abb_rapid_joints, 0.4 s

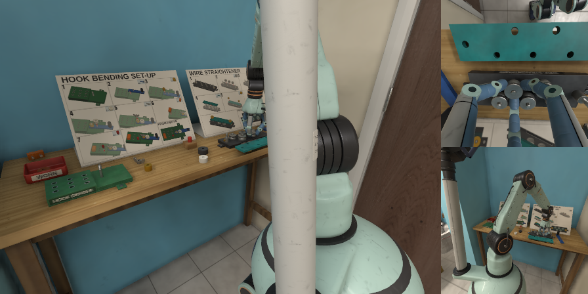R joints 45 20 107 10 45 -100, 316 -336 33, 2 -2 -100, 66 75 -1, 25, tips 0 -22 146, 17 10 146, -18 10 146. Torso joints 200. Base. Camera -162 439 364, 59 -70 -41, -76 -65 2
MoveAbsJ [45.4,20.2,106.7,10.2,44.6,-100.4], vmax, fine, tool0;
g_MoveTo 25.5;
Set_thumb [0.0,-22.2,145.8];
Set_index [16.8,9.9,146.1];
Set_middle [-17.9,9.9,146.0];
Set_torso [200.0];
Set_base [0.0,0.0,0.0];

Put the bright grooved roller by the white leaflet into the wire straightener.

MoveAbsJ [45.3,20.6,107.0,10.3,43.8,-100.6], vmax, fine, tool0;
g_MoveTo 10.4;
Set_thumb [0.0,-10.3,141.0];
Set_index [1.2,2.5,138.1];
Set_middle [-0.9,1.0,137.1];
